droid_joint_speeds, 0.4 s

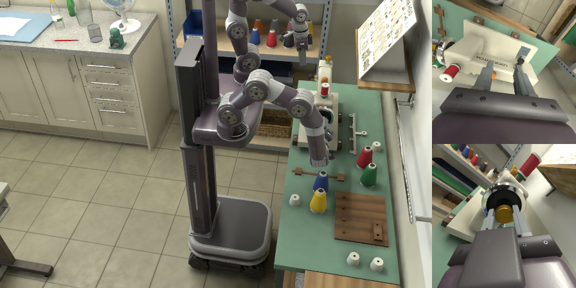R joints 4 39 58 70 -94 -91 -37, 408 9 216, 0 100 1, 64 0 77, 37. L joints 14 -18 11 130 0 49 -5, 298 251 377, 14 4 -99, -16 99 1, 43. Torso joints 779. Base. Camera 317 -1484 1418, -18 72 -67, 98 21 -4

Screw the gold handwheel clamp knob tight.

[0.00, 0.14, -0.31, 0.28, 0.01, 0.00, 1.82, 0.71, 0.00, 0.00, 0.00, 0.00, 0.00, 0.00, 0.00, 0.54, 0.000, 0.000, 0.000, 0.000]
